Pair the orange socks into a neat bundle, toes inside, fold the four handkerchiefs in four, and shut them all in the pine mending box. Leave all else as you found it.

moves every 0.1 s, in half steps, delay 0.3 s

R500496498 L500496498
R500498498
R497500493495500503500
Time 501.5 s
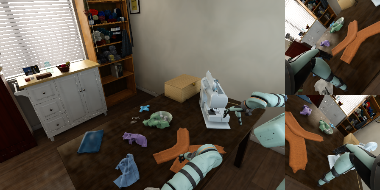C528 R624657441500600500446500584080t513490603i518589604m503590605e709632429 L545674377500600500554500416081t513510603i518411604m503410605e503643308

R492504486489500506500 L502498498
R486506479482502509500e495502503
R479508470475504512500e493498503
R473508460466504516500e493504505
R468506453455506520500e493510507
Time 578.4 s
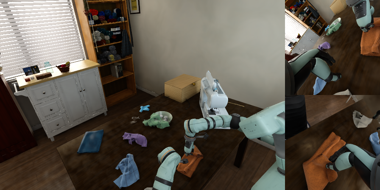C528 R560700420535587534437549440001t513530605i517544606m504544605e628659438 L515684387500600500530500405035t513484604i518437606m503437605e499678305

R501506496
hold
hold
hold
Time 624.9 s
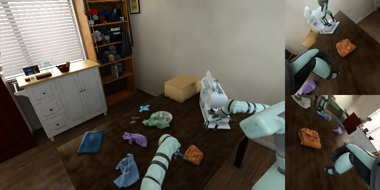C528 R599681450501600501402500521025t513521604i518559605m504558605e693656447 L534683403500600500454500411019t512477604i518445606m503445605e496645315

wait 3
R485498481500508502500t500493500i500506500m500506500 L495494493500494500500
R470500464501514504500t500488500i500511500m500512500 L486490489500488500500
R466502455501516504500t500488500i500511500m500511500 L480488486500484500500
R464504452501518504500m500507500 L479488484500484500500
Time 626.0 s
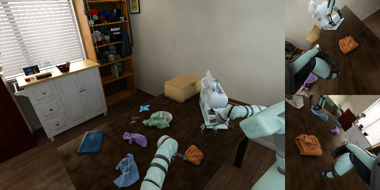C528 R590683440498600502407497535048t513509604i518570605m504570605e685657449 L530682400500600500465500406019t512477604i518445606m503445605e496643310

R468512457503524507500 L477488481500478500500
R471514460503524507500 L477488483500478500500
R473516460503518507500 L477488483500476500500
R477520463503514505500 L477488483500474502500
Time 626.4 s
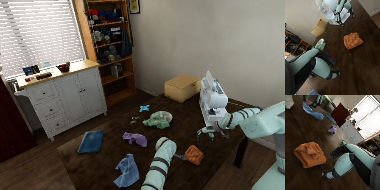C528 R582686430494600504414492551050t513508604i518571605m504570605e672657450 L524679396500600500480500402019t512477604i518445606m503445605e497640304

R478524465503514505500 L479488484500474502500
R480524468503512505500 L481488484500476500500
R485526475503512505500 L483490484500476500500
R490528480503512505500 L484492487500476500500
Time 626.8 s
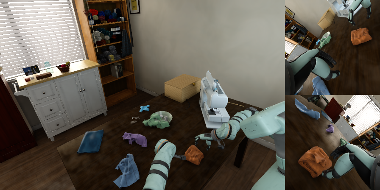C528 R575690422490599508423488562050t513508604i518571605m504570605e658658450 L518677393500600500499500400019t512477604i518445606m503445605e498637299

R494526487502510502500 L486494489500476500500
R498524491502506502500 L490494490500478502500
R499524496 L493496493500480502500
R501524496 L495496495500480500500
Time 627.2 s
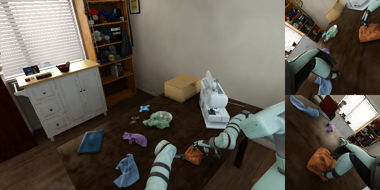C528 R571697417488599511429484569050t513508604i518571605m504570605e649661447 L514676390501600500518500402019t512477604i518445606m503445605e499635295

R502522498 L495496495500482500500
R502520498 L497496495500484500500
R502510498
hold
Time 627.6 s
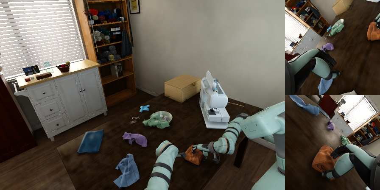C528 R571703417488599512431483570050t513508604i518571605m504570605e647665446 L512676388500600500533500406019t512477604i518445606m503445605e500634294

L502498498
hold
R502498498500502500500
hold
R502500500
R502502500
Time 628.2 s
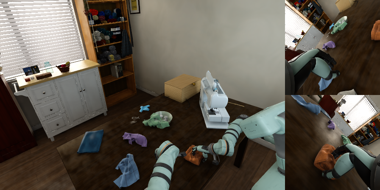C528 R571705417488599512431483570050t513508604i518571605m504570605e647668446 L511676388500600500538500408019t512477604i518445606m503445605e500634294

hold
R500500498
R500502498
R502502500
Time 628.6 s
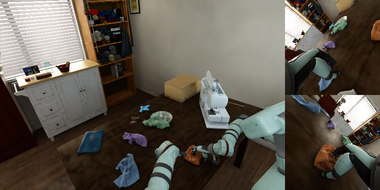C528 R570706417488599512431483571050t513508604i518571605m504571605e647668446 L511676388500600500538500408019t512477604i518445606m503445605e500634294

R502500500
hold
R502500498
hold
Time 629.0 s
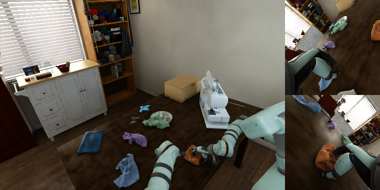C528 R570707417488599512431483571050t513508604i518571605m504570605e647669446 L511676388500600500538500408019t512477604i518445606m503445605e500634294

hold
hold
R502498500
R502500500
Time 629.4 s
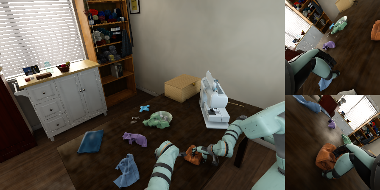C528 R570707417488599512431483571050t513508604i518571605m504570605e647669445 L511676388500600500538500408019t512477604i518445606m503445605e500634294

hold
hold
R502500498m499501501
Ri499500500
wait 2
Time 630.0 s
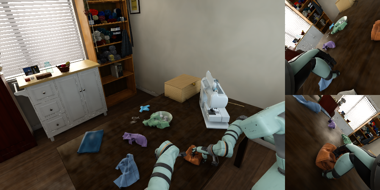C528 R570708417488599512431483571050t513508604i518571605m504570605e647669445 L511676388500600500538500408019t512477604i518445606m503445605e500634294

hold
Rm501501500
R502500500
Ri501500500
hold
R502500498
hold
R502500500
Rm499500500
hold
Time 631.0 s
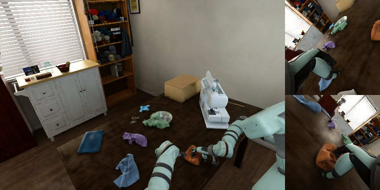C528 R570708417488598512431483571050t513508604i518571605m504571605e647670445 L511676388500600500538500408019t512477604i518445606m503445605e500634294

hold
hold
hold
R502500498m500501500
hold
R502502500i499500500m501501500
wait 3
Rm500500501 L502496500
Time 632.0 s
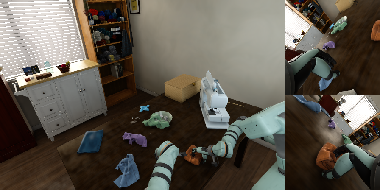C528 R570709417488598512431483571050t513508604i517570605m504571605e647670445 L511676388500600500538500408019t512477604i518445606m503445605e500634294

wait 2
R502502498503500505500i501500500
R502504498509498508500
R502504498510498510500
R502504498510500510500i500501500
R502502498507500505500m499501500
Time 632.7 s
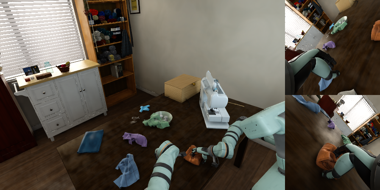C528 R570709417485598515432479570050t513508604i518570605m504570605e648671445 L511676388500600500538500408019t512477604i518445606m503445605e500634294

Rm499501501
hold
Rt500500501
Rm500501500
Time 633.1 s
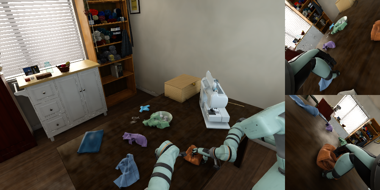C528 R570709417480596521432471568050t512508604i518571605m503571606e648673445 L511676388500600500538500408019t512477604i518445606m503445605e500634294

Rt500502501m500499500
R502504502t500505500i500495500m500495499
R499502504t500504500
Ri500495500m500495500
R500498502t500504500i500495500m500495500
R500498502t500504500i500495500m500495500
R500498502t500504500i500495500m500495500
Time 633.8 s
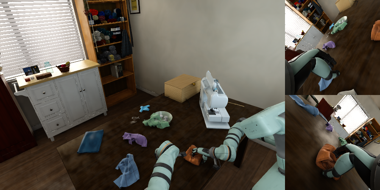C528 R570709417480596520432472568044t512511605i518567605m503567605e648673445 L511676388500600500538500408019t512477604i518445606m503445605e500635294

R500500502t500504500i500495500m500495500
R500500502t500504500i500495500m500495500
R500500502t500505500i500495500m500495500
R499500504t500505500i500494500m500495500
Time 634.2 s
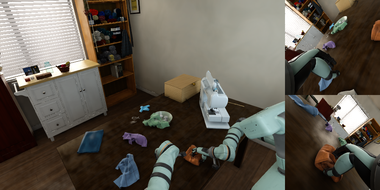C528 R569709418480596521433471568035t513515605i518563605m503563605e648673445 L511676388500600500538500408019t512477604i518445606m503445605e500634294

R499500504t500505500i500494500m500495500
R500500502t500505500i500494500m500495500
R500500502t500506500i500493500m500495500
R499500504t500506500i500493500m500495500
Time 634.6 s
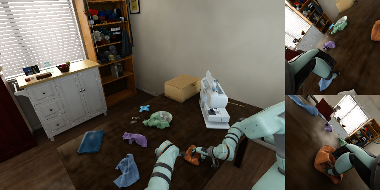C528 R568709419480596521433471568026t513519605i518558606m503559605e648673445 L511676388500600500538500408019t512477604i518445606m503445605e500634294

R499500504t500506499i500492499m500494499
R500500502t500507500i500491499m500494500
R500502502t500507499i500491499m500494500
R500502502t500507499i500491499m500494500
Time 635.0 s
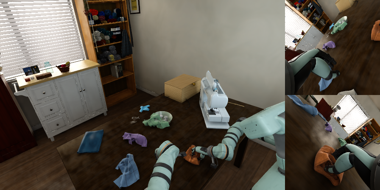C528 R567708420480596521433471568018t512523605i518553607m503555606e648672445 L511676388500600500538500408019t512477604i518445606m503445605e500634294

R500500502t501507498i499493498m500497499
R499500504t501514496i499489496m500495498
Rt502520494i498486494m501493497
Rt503522493i499487494
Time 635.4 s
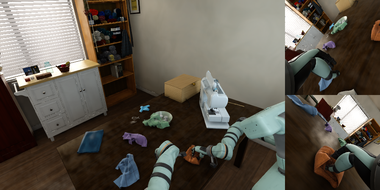C528 R567708420480596521433471568012t512525605i518548607m503551606e648672445 L511676388500600500538500408019t512477604i518445606m503445605e500634294

Ri499488495m500494498
R502500500t503523493i499488495
hold
Ri499486494
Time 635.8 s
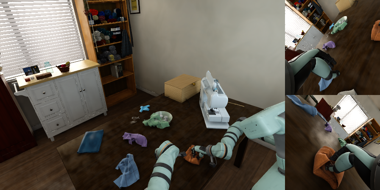C528 R566708421480596521433471568008t512525605i518543606m504548605e648672445 L511676388500600500538500408019t512477604i518445606m503445605e500634294

Rm501494498
Rt503521492i500485494
hold
R502502498
hold
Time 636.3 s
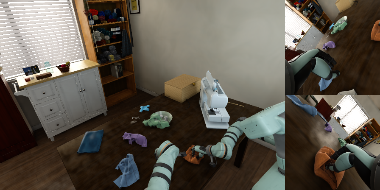C528 R566708421480596521433471568007t512528605i518546606m503548605e648672445 L511676388500600500538500408019t512477604i518445606m503445605e500634294

hold
R504488501
R504478501498500500500
R506474501496500497500
R506472501
R506470501498500500500
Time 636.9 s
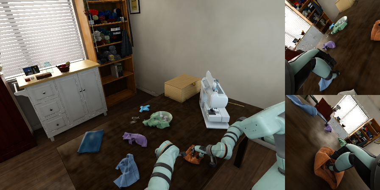C528 R566707421480596521433471568007t512528605i519546606m504549606e648671445 L511676388500600500538500408019t512477604i518445606m503445605e500634294

R506472501498500500500
R504482501
hold
hold
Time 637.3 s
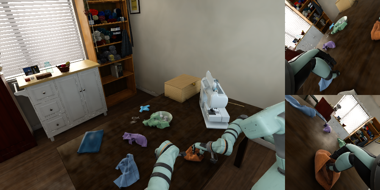C528 R567702421481596519432473569006t512528605i519546606m504549606e648668446 L511676388500600500538500408019t512477604i518445606m503445605e500634294

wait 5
R502496498
R502490500498498498500
R499476504497498495500
R498464508495498495500
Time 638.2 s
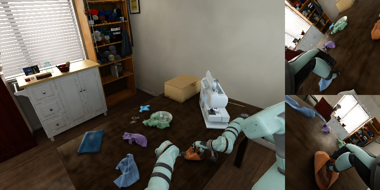C528 R567700421481597518432474569006t512528605i519546606m504548606e648666446 L511676388500600500538500408019t512477604i518445606m503445605e500634294

R500458510495498495500
R502458513493498495500
R504462513493496493500m500494497
R506466511493496493500
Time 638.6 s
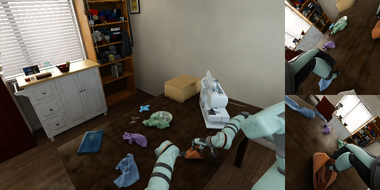C528 R567695423485598515430478568006t512528605i519546606m504548606e648663447 L511676388500600500538500408019t512477604i518445606m503445605e500634294

R512474511495496495500
R518478512495496495500
R528480516497496495500
R535480521498494498500
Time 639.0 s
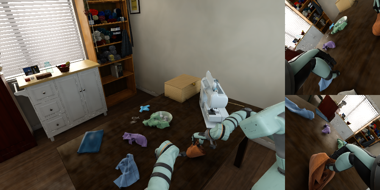C528 R568687426489599510428486568006t512528605i519545606m504548605e650657448 L511676388500600500538500408019t512477604i518445606m503445605e500634294

R542482526496494497500
R547484530497494495500
R551486532497494495500
R553490533497494495500
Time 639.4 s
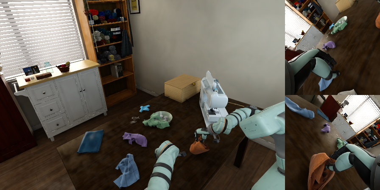C528 R574684429491599507425489565006t512528605i519545606m504548605e657654450 L511676388500600500538500408019t512477604i518445606m503445605e500634294

R551492532497494495500
R547494530497494495500
R545496529
R544498527498496498500
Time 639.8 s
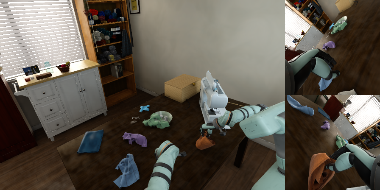C528 R585682437495600504422493562006t512528605i519545606m504548605e672653451 L511676388500600500538500408019t512477604i518445606m503445605e500634294

R544498525498496498500
R544498525498496498500
R542498524498496498500
R540498524
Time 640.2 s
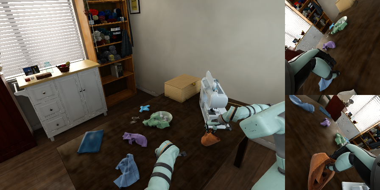C528 R595681443496600502419496559006t512528605i519545606m504548605e685652449 L511676388500600500538500408019t512477604i518445606m503445605e500634294

R539500522498498498500
R537502519498496498500
R537502521
R537502519498498498500
